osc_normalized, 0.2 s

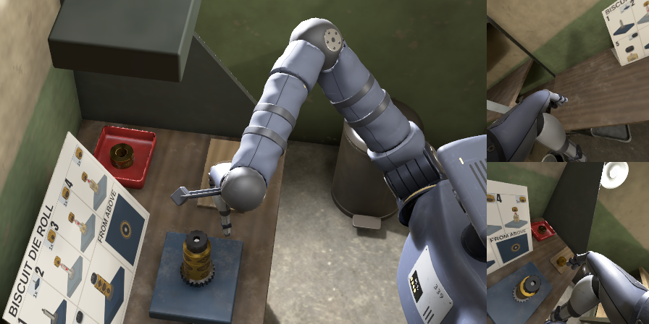R 448 -240 269, 1 -1 -100, -7 -100 1, 90, tips 15 -6 124, 24 99 125, 7 99 125, -10 40 65, -22 39 56. L 488 250 272, 0 0 -100, -100 0 0, 96, tips 15 12 123, 21 -106 124, 4 -106 125, -13 -107 122, -28 -104 102. Base. Camera 654 611 1520, -17 -59 -79, -97 24 3

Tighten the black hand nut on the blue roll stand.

[-0.093, 0.003, 0.061, 0.001, -0.005, 0.032, -0.88, 0.000, 0.000, 0.000, 0.000, 0.000, 0.000, 0.000, 0.000, 0.000, 0.000, 0.000, 0.008, 0.005, 0.001, 0.010, 0.000, 0.000, 0.000, 0.000, 0.000, 0.000, -1.00, 0.000, 0.000, 0.000, 0.000, 0.000, 0.000, 0.000, 0.000, 0.000, 0.000, 0.000, 0.000, 0.000, 0.000, 0.000, 0.000, 0.000, 0.000]
